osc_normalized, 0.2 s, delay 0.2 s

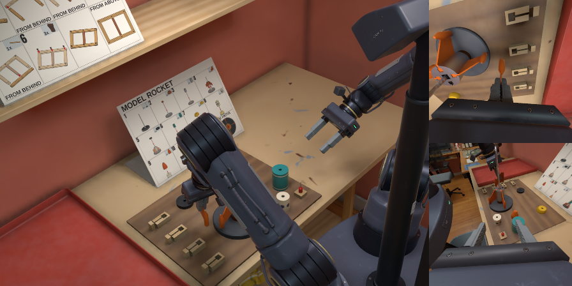R 374 -256 199, 26 80 -53, 95 -31 0, 66. L 497 109 123, 28 -4 -96, 27 96 3, 2. Base. Camera -367 759 1167, 61 -51 -61, -69 -72 -8

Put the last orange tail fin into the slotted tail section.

[0.000, 0.000, 0.000, 0.000, 0.000, 0.000, -0.20, 0.019, -0.057, 0.026, 0.002, 0.001, -0.383, 1.00, 0.000, 0.000, 0.000]
